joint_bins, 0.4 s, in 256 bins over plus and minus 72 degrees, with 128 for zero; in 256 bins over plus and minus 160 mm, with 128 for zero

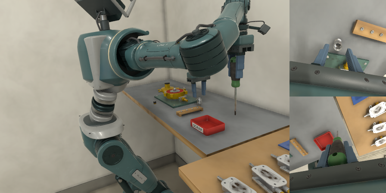R joints 109 90 -87 118 -79 111 -131, 319 -418 230, -2 -1 -100, -32 -95 2, 32. L joints 86 -3 -95 73 88 -84 -19, 446 -95 63, 0 -1 -100, -99 11 0, 45. Torso joints 399. Base. Camera -234 -866 380, 41 87 -29, 88 -46 -11

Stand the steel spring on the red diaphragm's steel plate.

128 128 128 128 128 128 128 0 125 127 126 127 126 130 128 105 128 128 128 128
